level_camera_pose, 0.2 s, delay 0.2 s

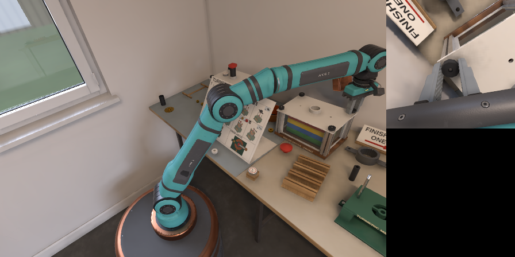R 596 583 760, 0 100 2, -96 1 -27, 25. Base. Camera 754, -9 60 79, 99 15 0
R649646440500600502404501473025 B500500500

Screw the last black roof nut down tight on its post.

R649646440500600502422501438038
